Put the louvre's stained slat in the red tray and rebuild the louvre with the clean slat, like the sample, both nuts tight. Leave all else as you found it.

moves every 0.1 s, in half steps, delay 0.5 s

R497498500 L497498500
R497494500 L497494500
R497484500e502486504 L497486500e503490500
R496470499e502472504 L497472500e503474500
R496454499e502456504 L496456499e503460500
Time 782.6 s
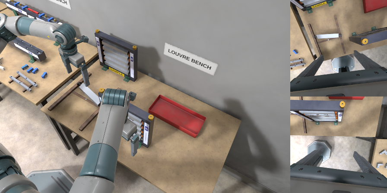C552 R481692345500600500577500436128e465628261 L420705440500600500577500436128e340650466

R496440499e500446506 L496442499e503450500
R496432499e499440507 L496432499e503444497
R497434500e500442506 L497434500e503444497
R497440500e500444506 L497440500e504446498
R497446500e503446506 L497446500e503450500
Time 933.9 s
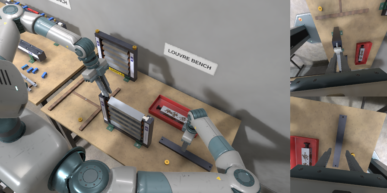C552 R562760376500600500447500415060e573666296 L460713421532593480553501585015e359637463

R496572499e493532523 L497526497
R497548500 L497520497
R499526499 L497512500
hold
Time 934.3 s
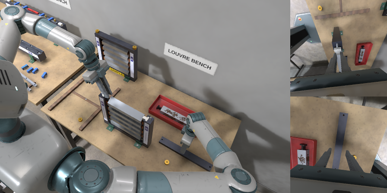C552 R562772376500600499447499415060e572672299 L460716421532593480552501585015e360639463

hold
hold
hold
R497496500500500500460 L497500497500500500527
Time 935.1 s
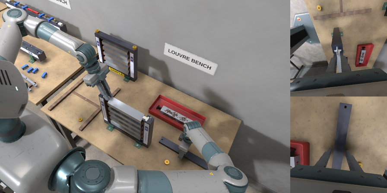C552 R562785376500600500446500416060e571677301 L460721421532593480552501585015e360641464

R497498500500500500490
hold
hold
hold
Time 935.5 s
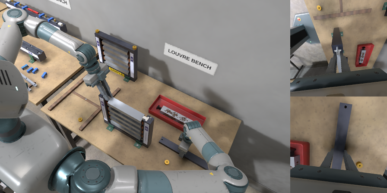C552 R562785376500600500446500416039e571677301 L460721421532593480552501585027e360641464

hold
R499480499 L497490497
R499460499 L497480497
R499422499 L496460499
R497392497 L494442500
R499368499 L485426505
R497360497e509438478 L472422510501500501500e471454490
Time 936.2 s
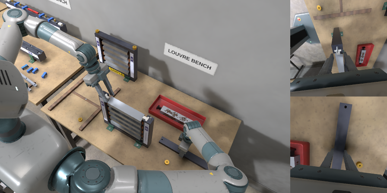C552 R562785376500600500446500416039e571677302 L460721421532593480552501585042e360641464

R499356499e508436483 L447440520503500506500
R497356500 L426464531505502507500
R497354500 L410486537505500510500
R496354499 L404498540506500511500
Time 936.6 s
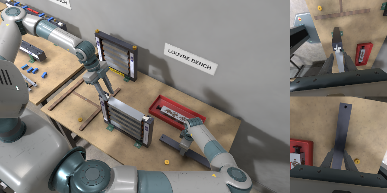C552 R562776376500600500446500416039e572673299 L460716421532593480552501586042e359639463

R497354497 L404512537508500512500
R497356497 L407526532508502512500
R492356500e499444504 L415544523508502512500e446514489
R481362507e498444517 L424562512508500512500
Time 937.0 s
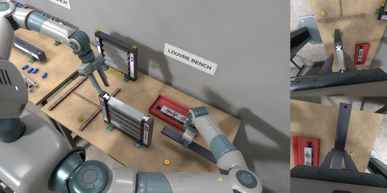C552 R562752376500600501446501416039e573662294 L453705424530594481552500585042e352632462

R451382518e498450536 L437576505508500512500
R418410531e497460554 L449584497508500512500
R392446542e495472577 L456590492506500511500
R377472550e493478588 L458592489508500510500
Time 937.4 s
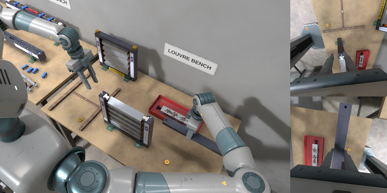C552 R562729376500600500446500416039e574654291 L438707430524596485552500585042e339633459

R370490552e488480600 L460592488508502510500
R365496551 L460592488508502510500
R365496551 L461592486506502511500
R365496551 L463592488506500511500
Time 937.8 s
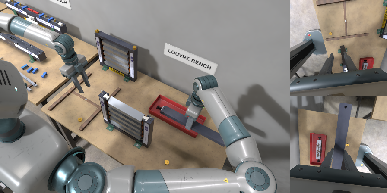C552 R555709378500600500446500416039e573645295 L427718432517598489552500585042e333637458

R365496551 L463592488508500510500
R367496552 L463590488508500510500
R365496551e448484623 L463590488508500510500e517552502
R365496551e441482622 L465590488506500508500e520550502
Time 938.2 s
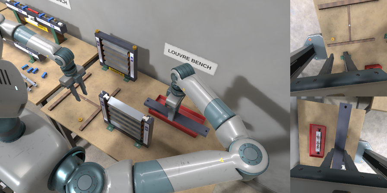C552 R535705387500600500446500416039e571641311 L420734430512599493553500585042e334644460

R365496551 L471590490505500507500
R369498549 L478586491503500506500
R388506544 L486576495
R410516534 L493562496
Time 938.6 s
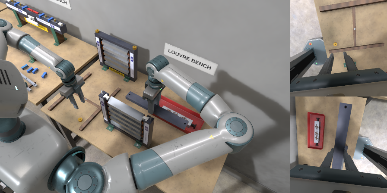C552 R513705396500600500446500416039e566640330 L414750429506600496553500585042e336653461

R444518520 L497540497
R472514507 L498522496
hold
L501502496501500501500
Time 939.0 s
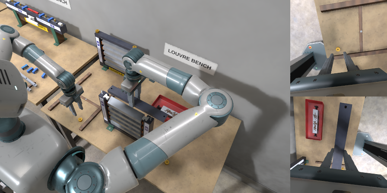C552 R490705404500600500446500416039e555637351 L409765427501600499553500585042e339662461

L501500499
hold
hold
hold
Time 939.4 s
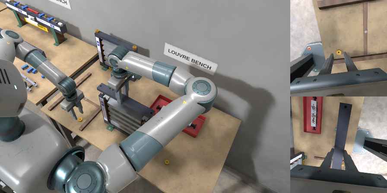C552 R478708409500600500446500416039e548638361 L408774427500600499553500585042e340668461

hold
R501498496
R503498494 L503498497
L504498496
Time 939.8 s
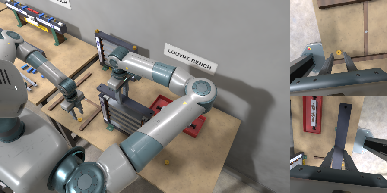C552 R478708409500600500446500416039e548638361 L408774427500600500553500585042e341668461

R504498496
hold
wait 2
R500508497 L500510497
R498516496 L499524499
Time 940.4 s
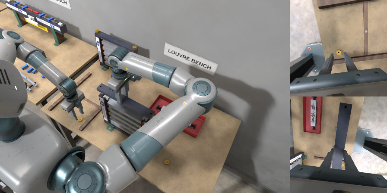C552 R479708409500600500446500416039e548638361 L408774427500600500553500585042e341668461

R498522496 L499544499e513526498
R500524497 L499556499501502499500e513530498
R500530497 L500550497
R500538497 L500536497
R500536497 L500518497
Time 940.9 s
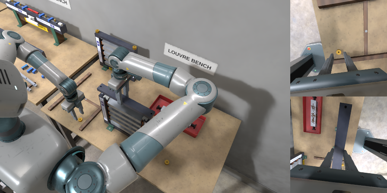C552 R479709409500600500446500416039e548639361 L409775427500600500553500585042e342669461

R500526497 L501508499
R500514497 L500502497
hold
hold
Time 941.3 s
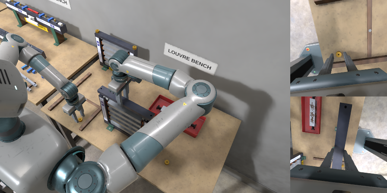C552 R479713409500600500446500416039e549641361 L408783427500600500554500584042e343673461

hold
hold
R500500497500500500521 L500498497500500500460
L500498497500500500460
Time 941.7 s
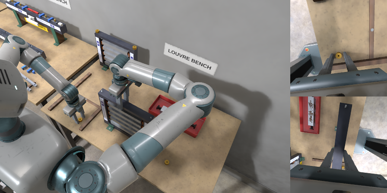C552 R479718409500600500446500416039e549645361 L408785427500600500554500584042e343675460

L500498497500500500465
hold
hold
hold
hold
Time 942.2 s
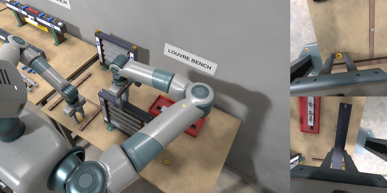C552 R479718409500600500446500416051e549645361 L408785427500600500554500584035e343675460

hold
R500482497
R504464496e503476494
R515438487e509456481
R534422474
R561434453
R587460436
R607486424 L501498499
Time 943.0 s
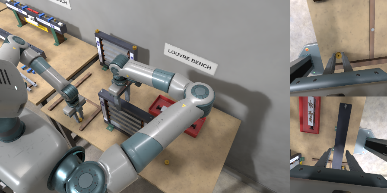C552 R479717409500600500446500416060e549645362 L408785427500600500554500584024e343675460

R613496419
R615500418
R613502416e554512366
R613502416
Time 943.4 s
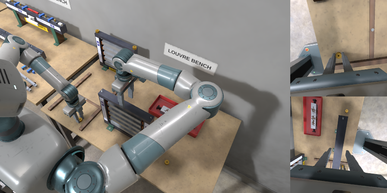C552 R485707405500600500446500416060e552637356 L408785427500600500554500584024e343675460

R612504418
R608518420
R598540424
R576574434
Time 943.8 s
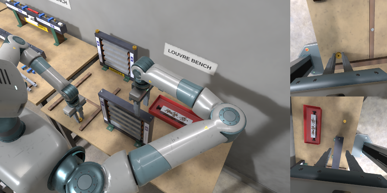C552 R506706390500600500446500416060e566640330 L409785427500600500554500584024e343675460

R555600445e509548425
R536618457
R525626463
R520630466
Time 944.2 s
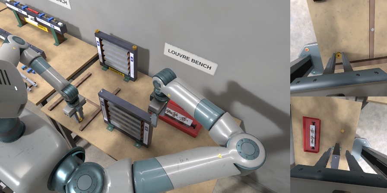C552 R522708379499600500446500416060e571642312 L409785427500600500554500584024e343675460

R518632465
R518632465
R518632468e496552480
R516630471e496546486
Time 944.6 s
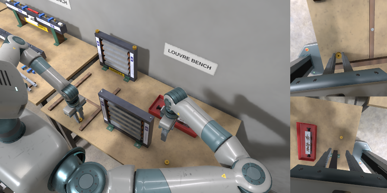C552 R533727370500600500446500416060e574652295 L409785427500600500554500584024e343675460

R513626477
R508614483
R505596488
R501564493
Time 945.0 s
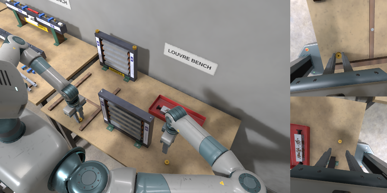C552 R536747365500600500446500416060e573660292 L409785427500600500554500584024e343675460

R500534497
R499512499
hold
R499500499
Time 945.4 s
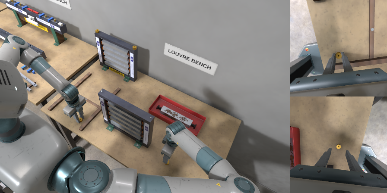C552 R538768361500600500446500416060e573668290 L409785427500600500554500584024e343675460

hold
hold
hold
hold
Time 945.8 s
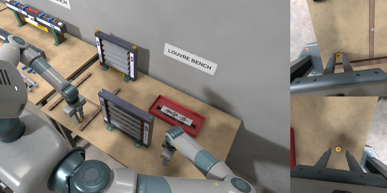C552 R538774361500600500446500416060e572672291 L409785427500600500554500584024e343675460

R497498500
R496498502
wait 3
R499510499500498500482
R499524499
R499544499
